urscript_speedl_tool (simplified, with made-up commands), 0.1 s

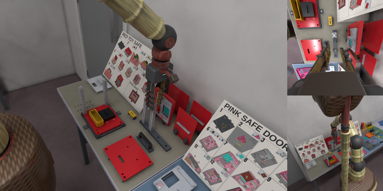R 82 529 605, 0 100 1, 81 0 58, 36. Base. Camera 1514, 4 63 77, 100 -7 0

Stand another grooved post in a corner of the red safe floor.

speedl(in_tool([0.000, -0.007, 0.001, 0.00, 0.00, 0.00]), a=5)
rq_move(186)
set_base([0.000, 0.000, 0.00])
